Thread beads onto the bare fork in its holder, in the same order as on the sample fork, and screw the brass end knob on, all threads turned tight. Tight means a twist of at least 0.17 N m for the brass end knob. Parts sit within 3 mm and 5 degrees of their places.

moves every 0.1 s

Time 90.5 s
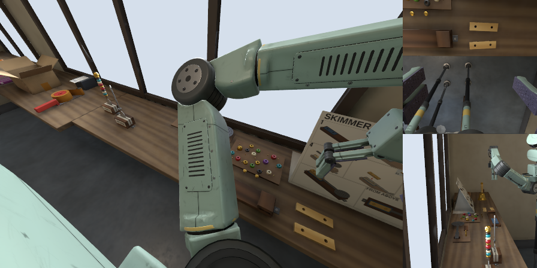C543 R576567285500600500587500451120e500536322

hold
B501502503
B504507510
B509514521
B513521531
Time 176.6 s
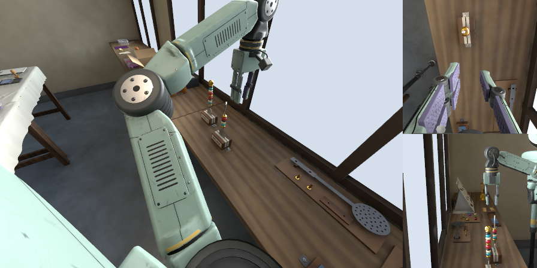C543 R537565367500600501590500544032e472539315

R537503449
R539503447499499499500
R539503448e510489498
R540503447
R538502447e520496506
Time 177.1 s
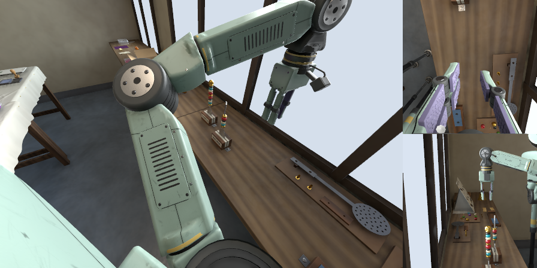C543 R558566339500600501589500545032e476534314

R539502447e525501511
R539503447e530499511
R539503447e536502512
R538503448499499500500e540502511
R538503449e546503510
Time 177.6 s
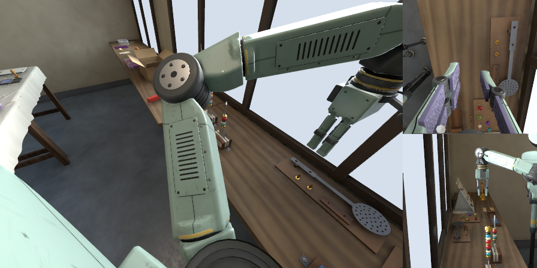C543 R579567310499600500589500546032e494533319

R538502449e548501506
R539502448e553503504
R539502448e554501499
R539502447e558504495
R538502449e555500489
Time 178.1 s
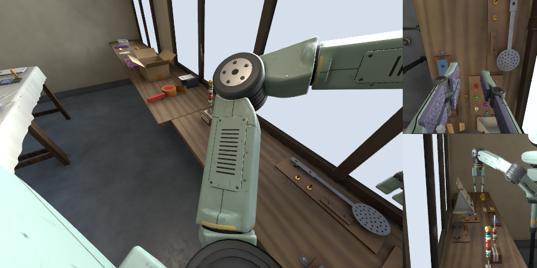C543 R601568282499600500589501546032e524534320

R538502449500499499500e557504486
R539503447e558504480
R538507449
R536512451e549507475
R529529462e542522486
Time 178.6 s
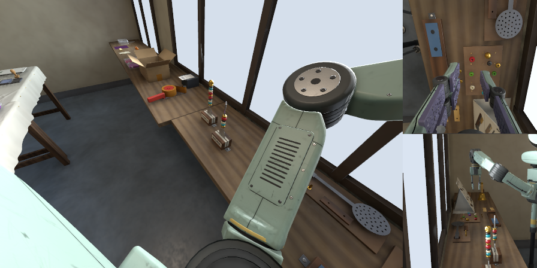C543 R621571254499600501588500547032e555535308

R519547476e527527497
R510559489
R503562498
R500562501
R500559502499499499500
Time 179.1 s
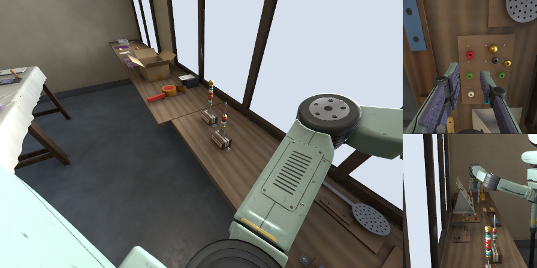C543 R627602247500600501588500547032e563550310

R500550501
R499542501
R500531500
R500522500
R500511500
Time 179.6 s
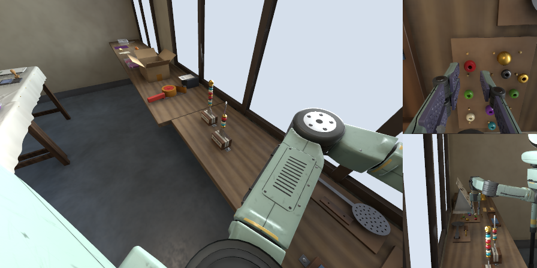C543 R627622247500600500588500548032e564560312

hold
hold
hold
R500509500
R501517500
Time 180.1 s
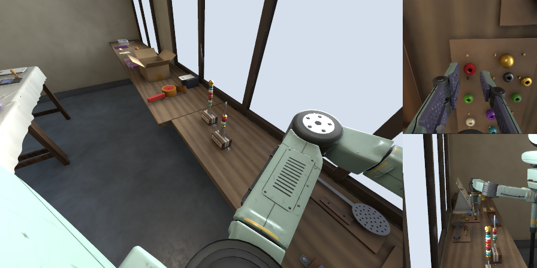C543 R627625247500600500588500548032e564561313

R501518500
R500514500
R499511500
R500507500500500500483
R500503500
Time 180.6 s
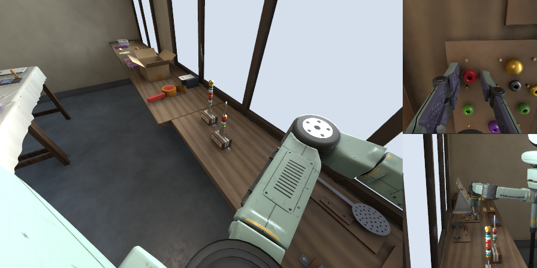C543 R627632247500600500588500548030e565564313

R500501500
hold
hold
hold
R500498500
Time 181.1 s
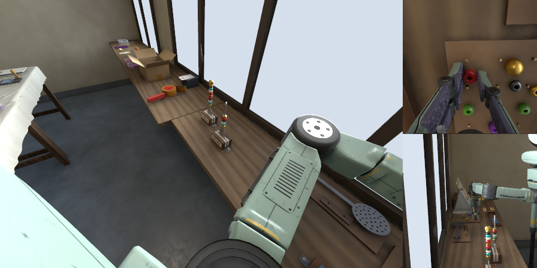C543 R627632247500600500588500548021e565564313

R500490500500500500490
R500480501
R498469503
R495461507
R486459518
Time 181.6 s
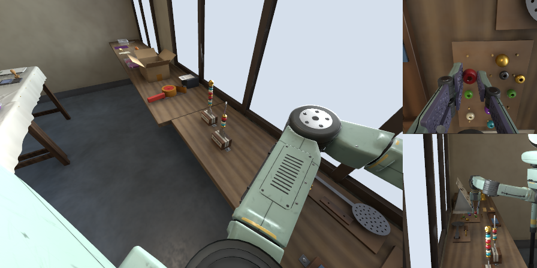C543 R625617249501600500588500548021e562558313

R477462532
R469470542
R466477546e451499525
R465481548e449501522
R464483549e446501519
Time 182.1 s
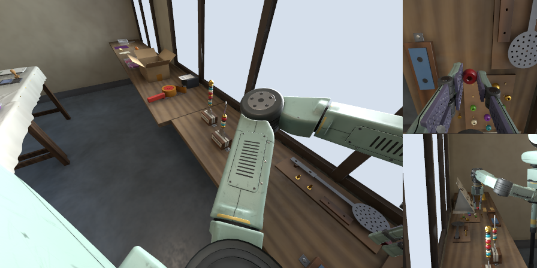C543 R607602273501600500588499548021e537554325

R464483549
R464483549
R464483549e446497505
R464483549e444489499
R464483549e448492496
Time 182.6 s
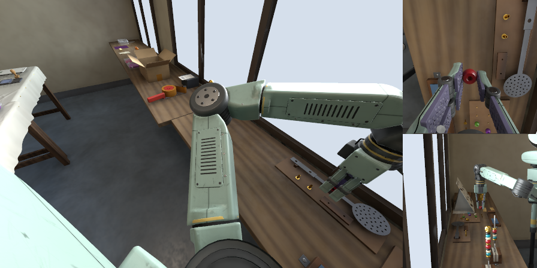C543 R587592300501600500588499548021e507552329

R463482550e452498495
R464483550e454490489
R464482550e458490488
R465482548e465493488
R465483549e468489485
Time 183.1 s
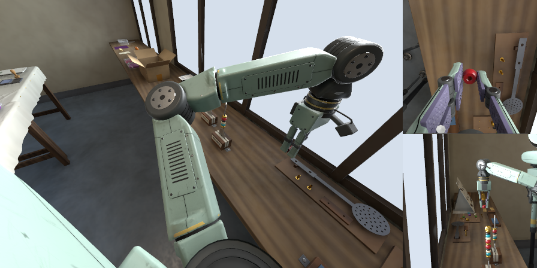C543 R567583326501600499588500548021e483549324

R464484548e474491486
R464482549e480498491
R464482549e484495491
R465484548e487485487
R465483550e492487490
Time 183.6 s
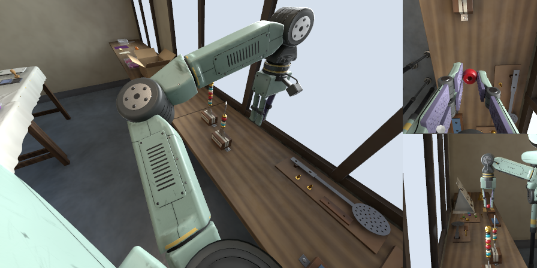C543 R547573353500600499588500548021e471545317

R464483550
R465488548
R467492546
R471496541
R477500534
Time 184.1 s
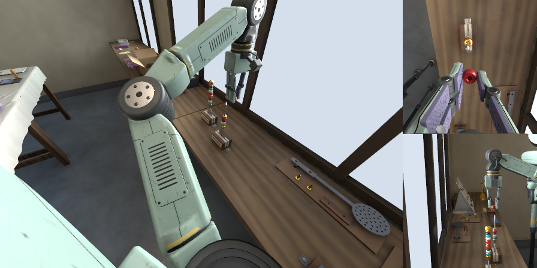C543 R530567377501600499588500548021e472544317

R483502525
R488502518
R494501510
hold
R501501500
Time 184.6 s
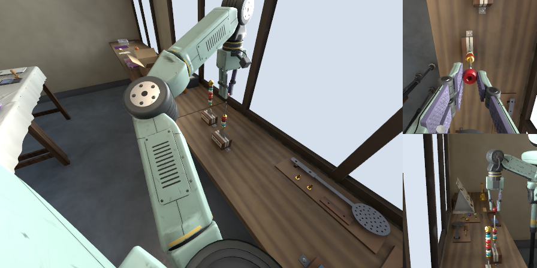C543 R525568383500600500588500548021e474544319

hold
hold
hold
R502506498
R502511497
R501512498
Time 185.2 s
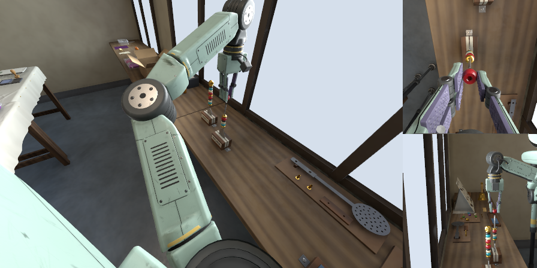C543 R526571382500600500588500548021e473545319

R500510499
R500509500
R500509500
R500510500
R500513500
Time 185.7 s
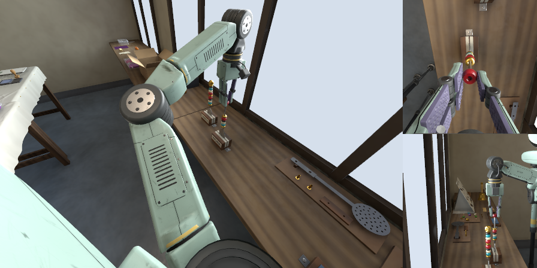C543 R526577382500600500588500548021e471548319

R500519500
R500524500e492504497
R500526500e493499496
R500522500
R500515500
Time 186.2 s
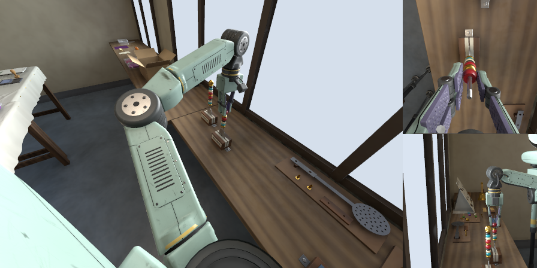C543 R526589382500600500588500548021e467551318

R499509500500500500510
R500503500500500500508
hold
hold
hold
hold
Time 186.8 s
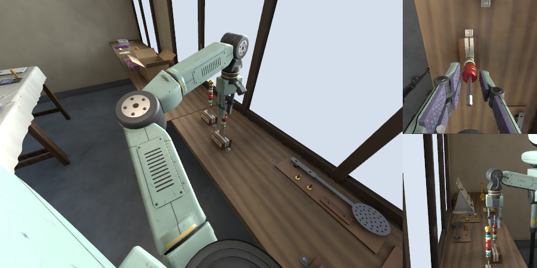C543 R526590382500600500588500548029e467552318

R500486500
R500472500
R502460497
R505456492
R517464476
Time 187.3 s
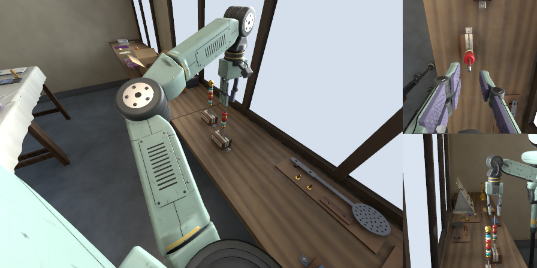C543 R528572380500600500588500548029e471544317

R529479459
R535495450
R537507447
R537513447
R537515447e503495499
